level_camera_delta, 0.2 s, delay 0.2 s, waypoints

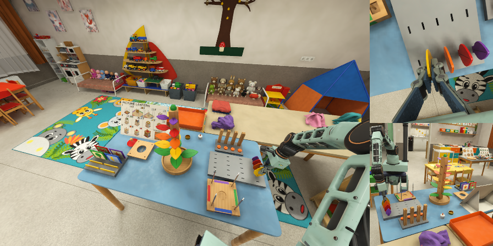R 464 703 385, -15 99 4, 24 0 97, 3. Base. Camera 793, 0 64 77, 100 0 0

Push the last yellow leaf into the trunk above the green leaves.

R500490500501500501497 B500501500
